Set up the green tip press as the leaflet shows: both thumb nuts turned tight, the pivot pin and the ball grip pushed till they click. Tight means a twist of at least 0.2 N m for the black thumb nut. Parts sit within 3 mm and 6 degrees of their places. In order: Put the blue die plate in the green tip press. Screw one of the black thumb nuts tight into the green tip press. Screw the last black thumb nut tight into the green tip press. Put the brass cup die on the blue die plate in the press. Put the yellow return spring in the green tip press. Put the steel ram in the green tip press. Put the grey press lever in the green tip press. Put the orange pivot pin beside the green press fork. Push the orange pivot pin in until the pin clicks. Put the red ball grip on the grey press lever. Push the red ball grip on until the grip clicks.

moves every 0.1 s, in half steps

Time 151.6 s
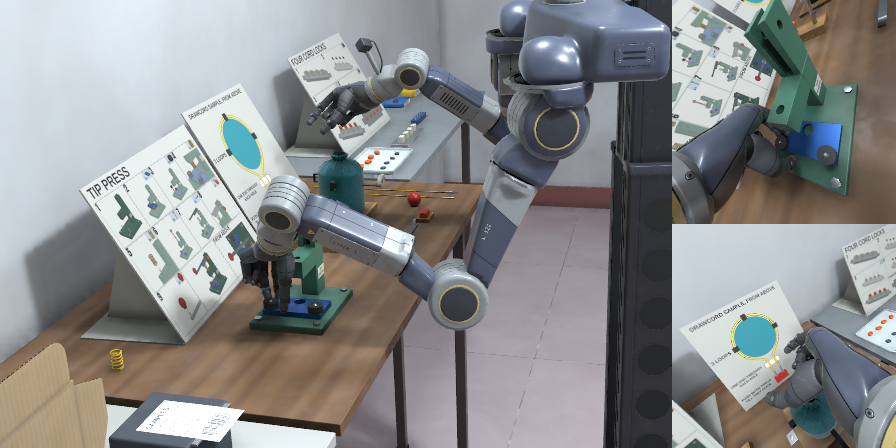C519 R482626768427562473465500594048t515504624i515590625m507544574r490540566l478539559e592642762 L464668634499600501538501407036t514477625i524429626m506423627r490460566l479461559e537656603

L529502503i500501499m500508498
Li500499500m500508498
Li500497500
Lm500506499
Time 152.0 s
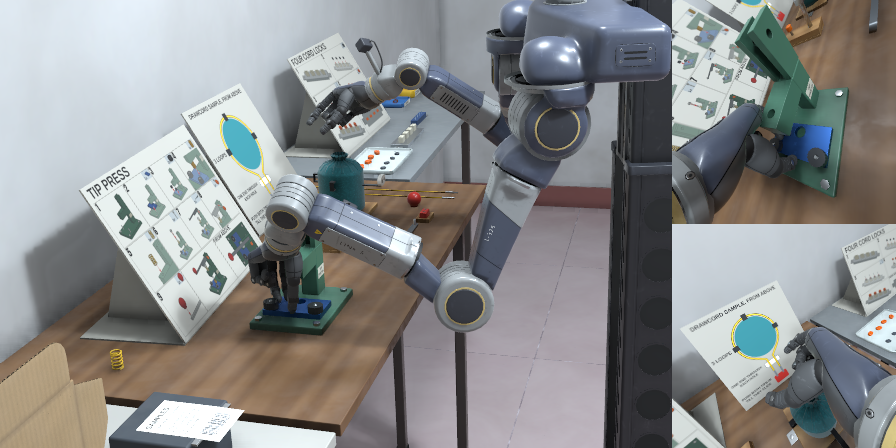C519 R482626768427562473465500594048t515504624i515590625m507544574r490540566l478539559e592642762 L468668635500600500538500407033t515477625i524430625m507429625r490460566l479461559e539657603

L499498502
L484498528
L471500551m499503499
L472500531m499499500
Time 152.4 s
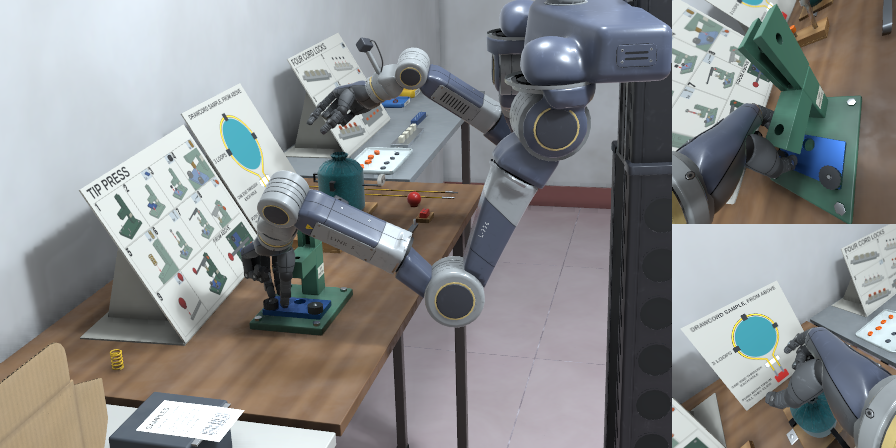C519 R482626767427562473465500594048t515504624i515590625m507544574r490540566l478539559e592642762 L464668641500600500538500407031t515477625i524429625m506433625r490460566l479461559e536656605

L477498496m500497500
L473500483m500497501
L464500481t495499499
L459498487t491497499
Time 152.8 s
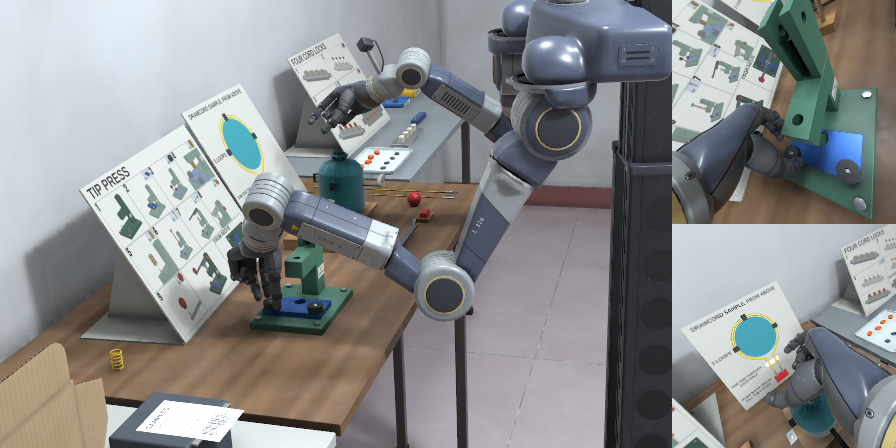C519 R482626767426562473465500594048t515504624i515590625m507544574r490540566l478539559e592642762 L458668639501600500538500407040t520485625i524429625m506430625r490460566l479461559e531653604

L464500491t490492498m500499500
L490500468t494489498
L519498440t499497500
L533496460t502500501
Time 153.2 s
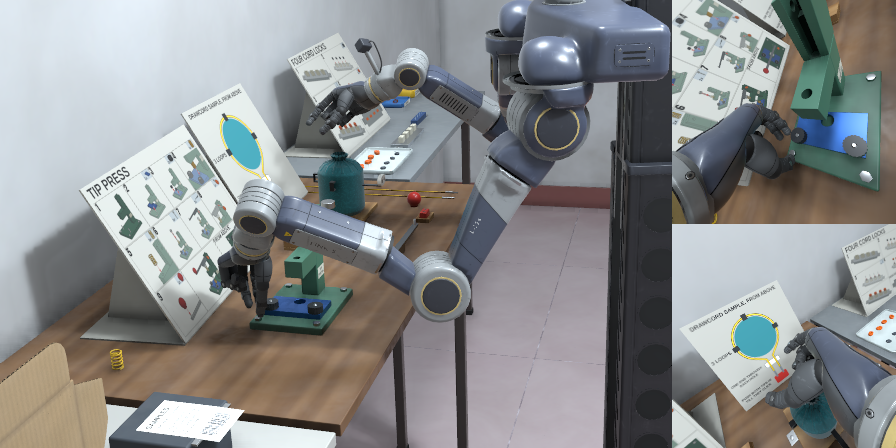C519 R481626768427562473465500594048t515504624i515590625m507544574r490540566l478539559e592642762 L456668632500600500537500407031t512475623i524429625m506429625r490460566l479461559e530652602

L535498495t503502501
L538500513i500502500
L543502517i501507500
L542500512i500509499
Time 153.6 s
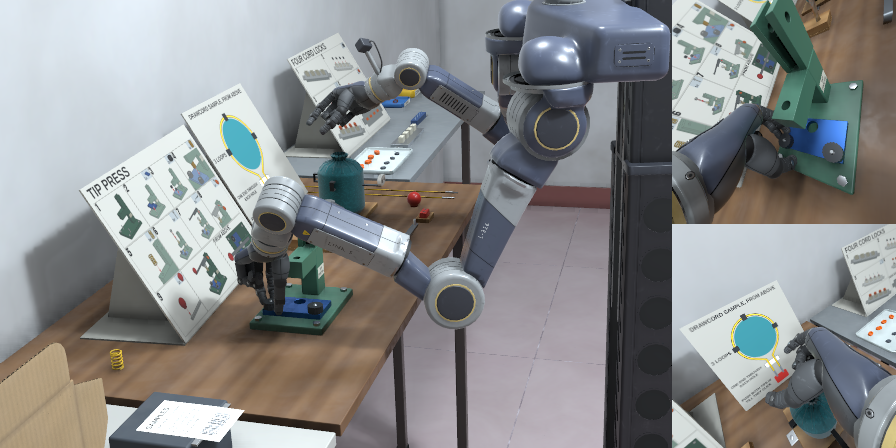C519 R482626768427562473465500594048t515504624i515590625m507544574r490540566l478539559e592642762 L463668634499600501538501407036t515477624i524428626m505424626r490460566l479461559e535655603

L539500512i500508499m501504499
L510502535i500501500m501508498
L479502553m500508498
L470500533i500497500m500502500e475486518
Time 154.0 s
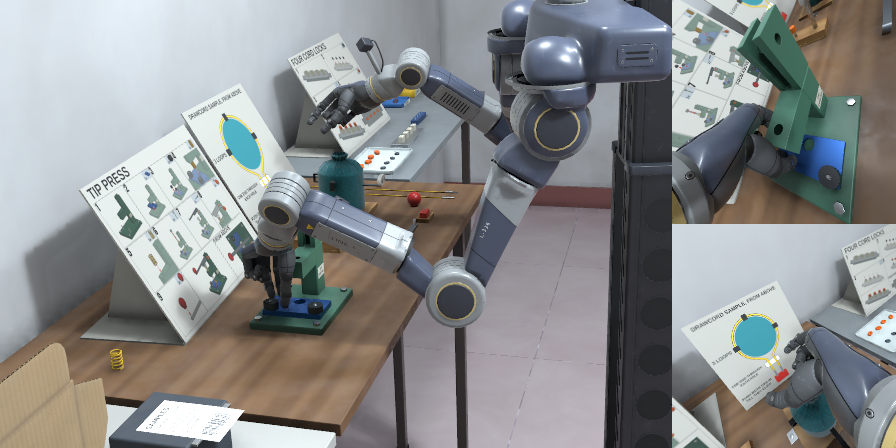C519 R482626767427562473465500594048t515504624i515590625m507544574r490540566l478539559e592642762 L464668641500600500538500407032t515477624i524431626m506431625r490460566l479461559e536656605

L474498497m500499500
L473500483i500499500
L464500481
L459498487t491497499
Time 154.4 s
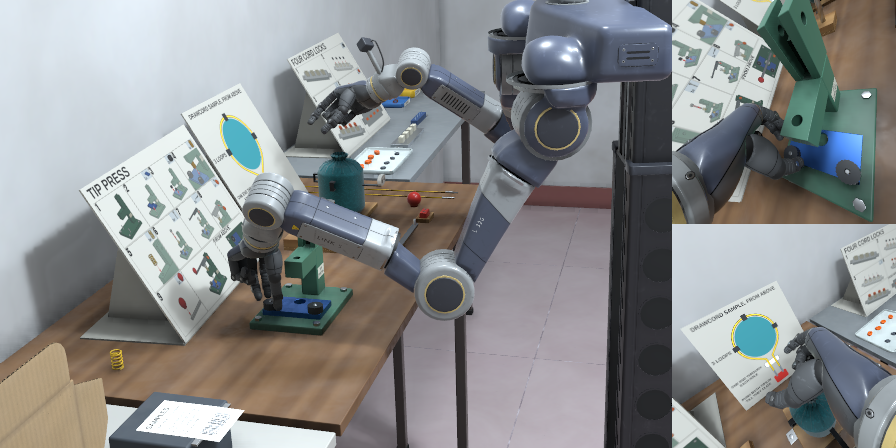C519 R482626767426562473465500594048t515504624i515590625m507544574r490540566l478539559e592642762 L458668639501600500538500407041t522485625i524429625m506430625r490460566l479461559e531653605

L462498489t490491499
L490498465t492489498
L519498440t498496500
L533498460t501500500
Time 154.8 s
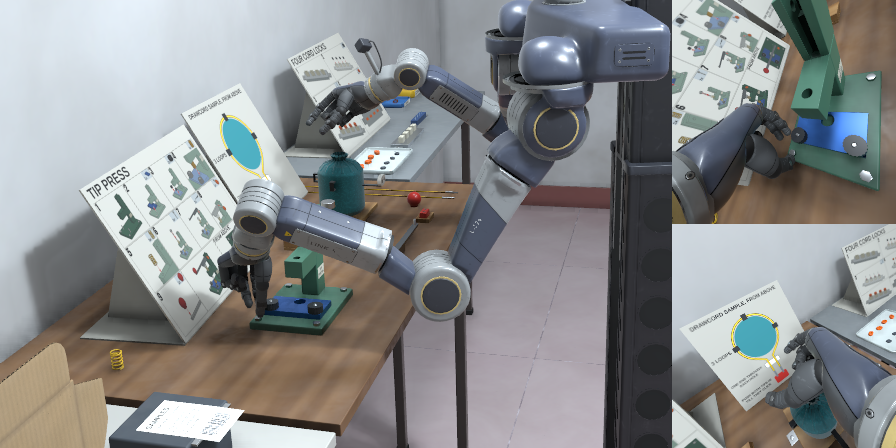C519 R482626768427562473465500594048t515504624i515590625m507544574r490540566l478539559e592642762 L456668631500600500538500407031t512475624i524429625m506430625r490460566l479461559e530652603

L537498497t503502501
L537500515
L543502517i501507499
L544500510i501509499
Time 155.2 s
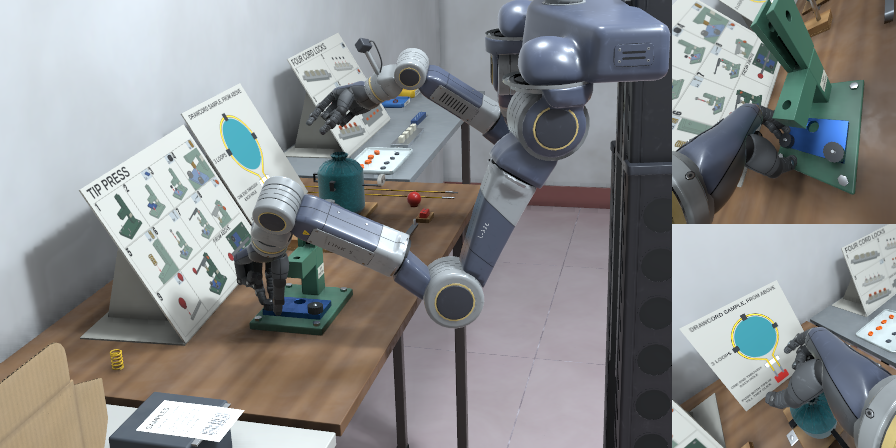C519 R482626768427562473465500594048t515504624i515590625m507544574r490540566l478539559e592642762 L462668634499600501538501408037t515477625i524425626m506426626r490460566l479461559e535655603

L541502513i500508499m501504500
L512502536i500501500m501508499
L481500554m500507499
L470500533i500498500m500502499
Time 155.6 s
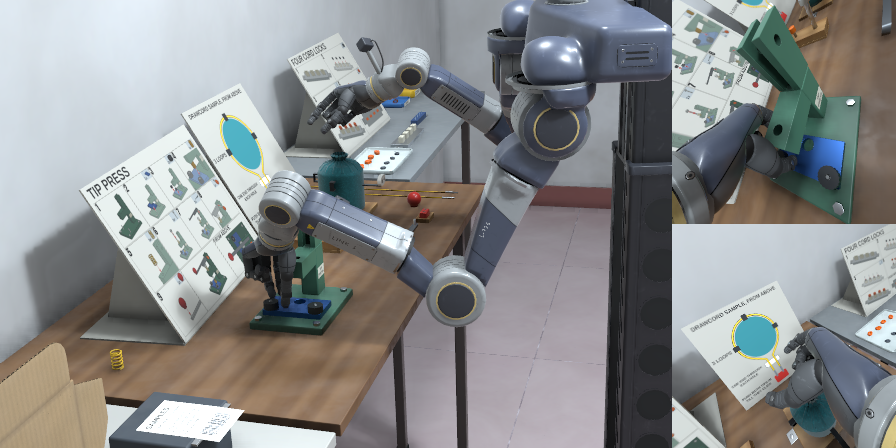C519 R482626767426562473465500594048t515504624i515590625m507544574r490540566l478539559e592642762 L465668641500600500538500407032t515477625i524431625m507430625r490460566l479461559e536656605

L474500497m500499500
L473500483
L463500479t496498499
L457500486t491497499
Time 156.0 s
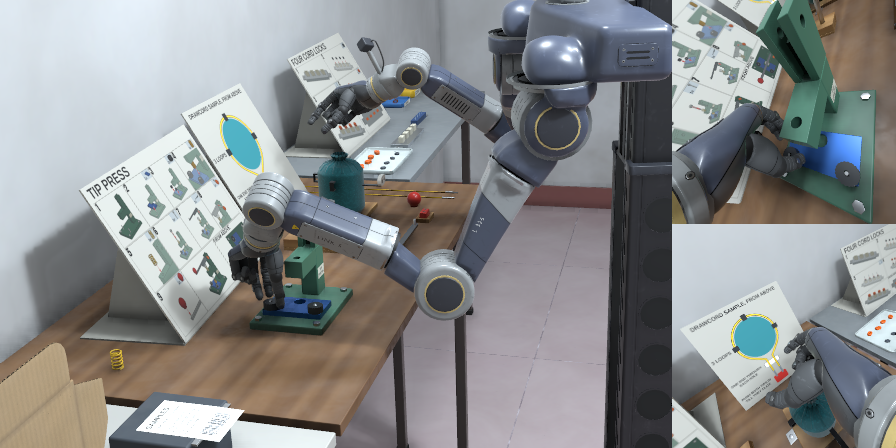C519 R483626768426562473465500594048t515504624i515590625m507544574r490540566l478539559e592642762 L459668640501600500537500407038t529483625i524430625m507430625r490460566l479461559e531653605

L460500485
L481498461t484489499
L513498441t493491498
L532496462t499499500
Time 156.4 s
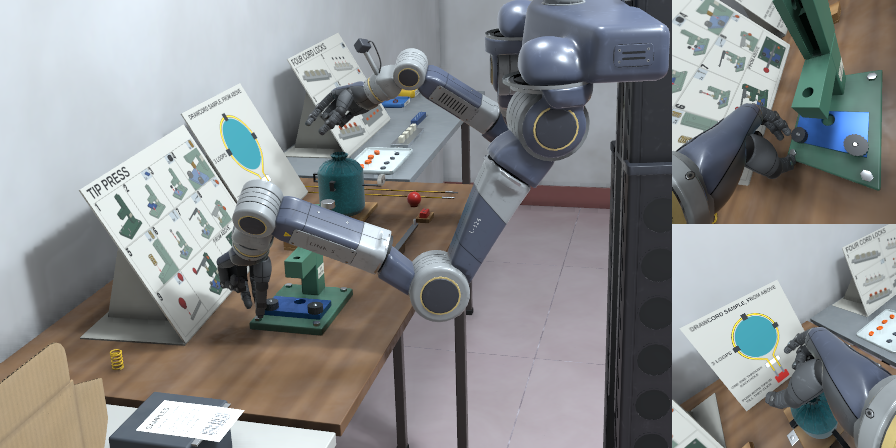C519 R481626767427562473465500594048t515504624i515590625m507544574r490540566l478539559e592642762 L456668631500600500538500407030t512475624i524430625m507430625r490460566l479461559e530652603

L538496498t502501500
L540500515t503502501i500501500
L544502516
L545500511i501508499
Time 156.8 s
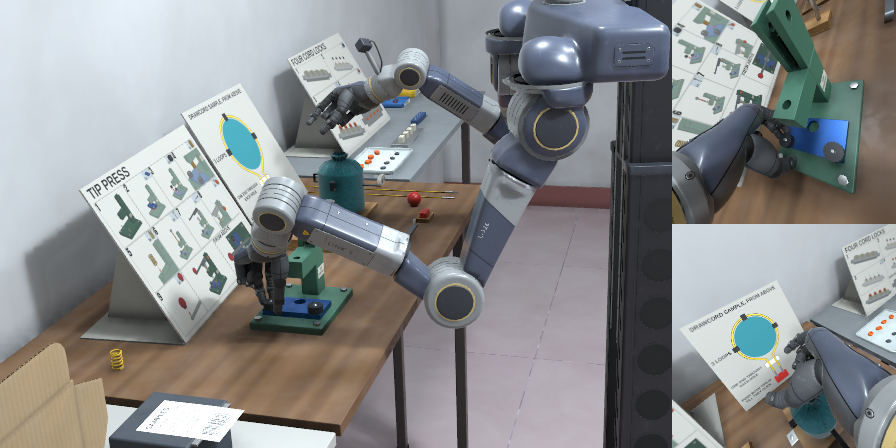C519 R482626768427562473465500594048t515504624i515590625m507544574r490540566l478539559e592642762 L463668634499600501538501408037t515477624i524426626m506424627r490460566l479461559e535655603

L545502509i500508499
L529502503i500503500m500508498
Li500499500m500508498
hold
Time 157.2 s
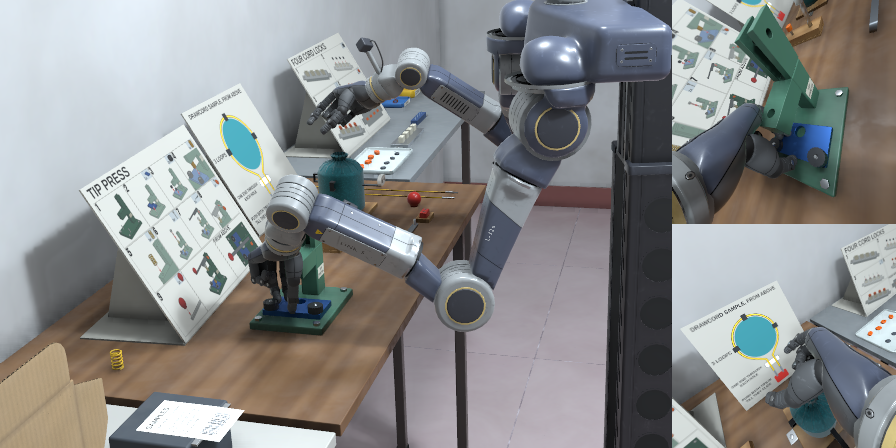C519 R482626767427562473465500594048t515504624i515590625m507544574r490540566l478539559e592642762 L468668635500600500538500407033t515477625i524431625m507428626r490460566l479461559e539657604

Li500498500m500506499
L500498503
L486498530m499505499
L471498551
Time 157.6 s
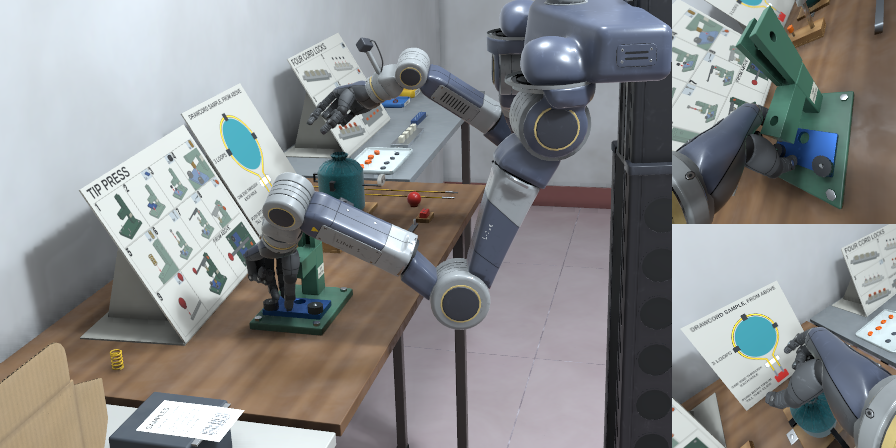C519 R482626767427562473465500594048t515504624i515590625m507544574r490540566l478539559e592642762 L466668639500600500537500407031t515477625i524429625m506433625r490460566l479461559e537656604

L472500531m499499500
L475500495m500497501
L471500481
L463500479m500498500
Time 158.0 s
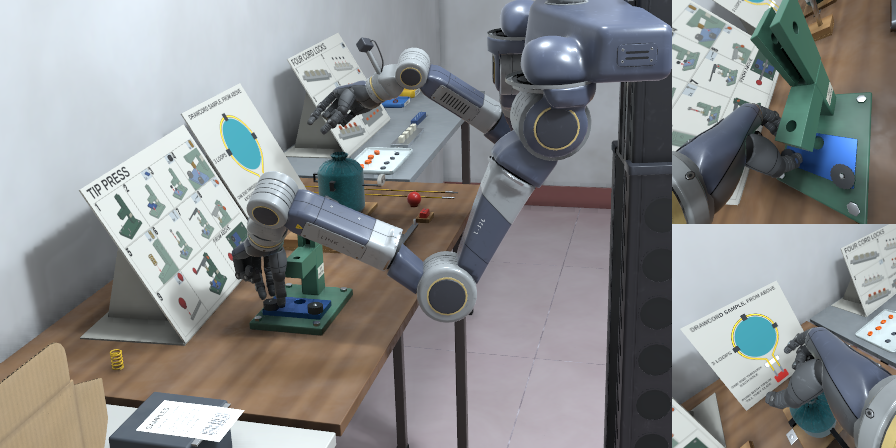C519 R482626768426562473465500594048t515504624i515590625m507544574r490540566l478539559e592642762 L460668640501600500537500407033t526478625i524429625m506431625r490460566l479461559e533654605

L457500486t490499499
L461500488m500499500
L482498478t477495499
L509498471t476487499
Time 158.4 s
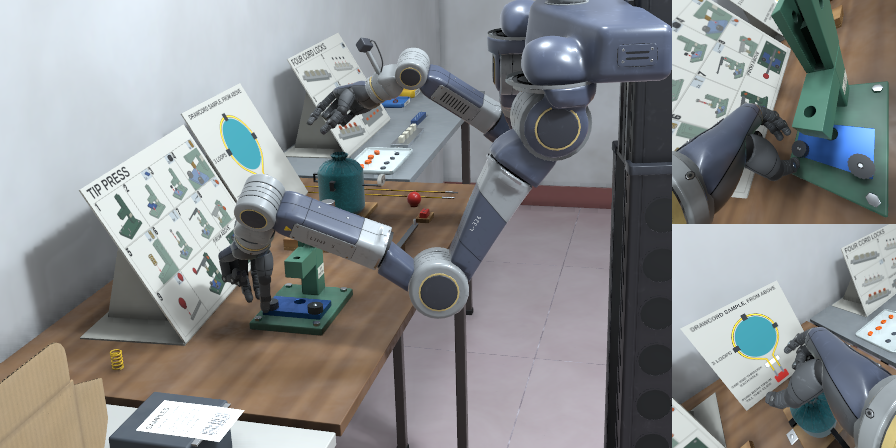C519 R482626767427562473465500594048t515504624i515590625m507544574r490540566l478539559e592642762 L456668637500600500538500407035t514479624i524429625m506430625r490460566l479461559e529651604

L531502484t492492499
L533498498t502499500
L520498504t505501501
Lt505502501
